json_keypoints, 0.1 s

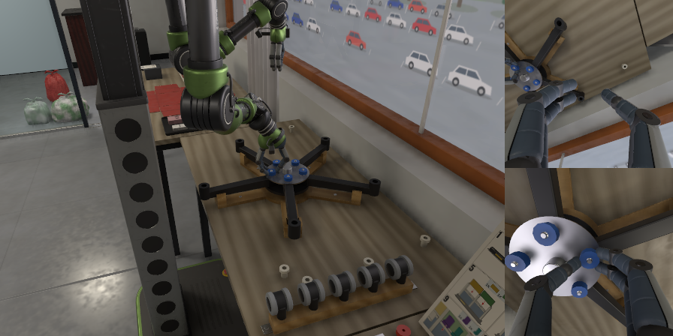R 307 0 95, 0 1 -100, -96 28 0, 18, tips 0 -18 145, 12 18 146, -12 15 146. L 449 299 362, 0 0 -100, 58 81 0, 36, tips 0 27 145, 12 -25 146, -12 -26 146. Base. Camera -85 -1026 740, 26 82 -50, 95 -32 -3
{"right": {"points": [306.5, -1.2, 215.2, 324.5, -5.6, 95.2, 288.5, 4.8, 95.3], "thumb": [0.0, -18.2, 144.6], "index": [11.5, 17.7, 146.1], "middle": [-11.5, 15.1, 145.9]}, "left": {"points": [449.0, 299.0, 481.5, 465.5, 321.2, 361.5, 433.1, 276.0, 361.5], "thumb": [0.0, 27.0, 145.1], "index": [11.5, -25.5, 146.0], "middle": [-11.5, -25.9, 146.4]}, "base": [0.0, 0.0, 0.000]}

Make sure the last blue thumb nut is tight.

{"right": {"points": [306.0, -1.6, 215.7, 314.8, -7.8, 95.7, 296.9, 3.9, 95.7], "thumb": [0.0, 1.6, 135.7], "index": [11.5, 3.4, 140.7], "middle": [-11.5, 1.6, 140.3]}, "left": {"points": [448.8, 299.1, 481.6, 465.3, 321.2, 361.6, 432.9, 276.1, 361.6], "thumb": [0.0, 26.9, 145.2], "index": [11.5, -25.8, 146.1], "middle": [-11.5, -25.5, 146.4]}}
